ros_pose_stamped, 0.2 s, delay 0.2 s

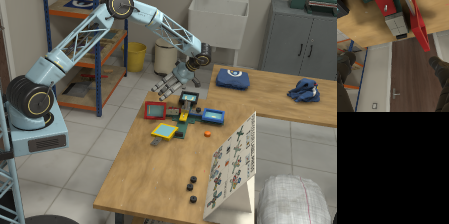R 755 217 174, -31 49 -81, -84 -54 0, 135, tips 0 -80 176, 30 125 157, 0 78 178, -30 125 156. Base. Camera -27 -1409 1117, 37 77 -52, 92 -39 7
pose: {position: {x: 0.7546, y: 0.2169, z: 0.1744}, orientation: {x: -0.834, y: 0.459, z: 0.268, w: 0.146}}
gripper: {position: 0.1354}
thumb: {thumb_x: 0.0000, thumb_y: -0.0804, thumb_z: 0.1764}
index: {index_x: 0.0303, index_y: 0.1249, index_z: 0.1569}
middle: {middle_x: 0.0000, middle_y: 0.0783, middle_z: 0.1784}
ring: {ring_x: -0.0303, ring_y: 0.1250, ring_z: 0.1565}
base: {forward: 0.0000, left: 0.0000, turn_left: 0.000}

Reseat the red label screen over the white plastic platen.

pose: {position: {x: 0.7071, y: 0.1929, z: 0.1654}, orientation: {x: -0.677, y: 0.612, z: 0.305, w: 0.274}}
gripper: {position: 0.1358}
thumb: {thumb_x: 0.0000, thumb_y: -0.0805, thumb_z: 0.1763}
index: {index_x: 0.0303, index_y: 0.1242, index_z: 0.1568}
middle: {middle_x: 0.0000, middle_y: 0.0777, middle_z: 0.1783}
ring: {ring_x: -0.0303, ring_y: 0.1258, ring_z: 0.1566}
